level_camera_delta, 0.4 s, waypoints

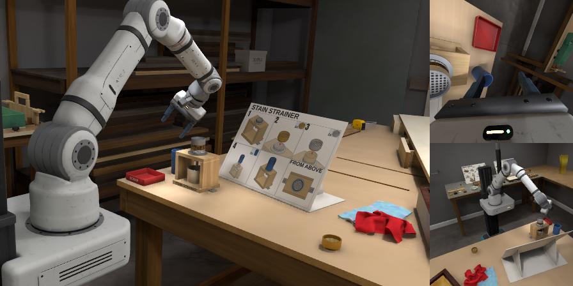R -126 318 1557, -51 78 35, -77 -60 22, 74. Camera 506, 1 23 97, 100 -5 0

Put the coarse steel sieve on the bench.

R511484474485562536500
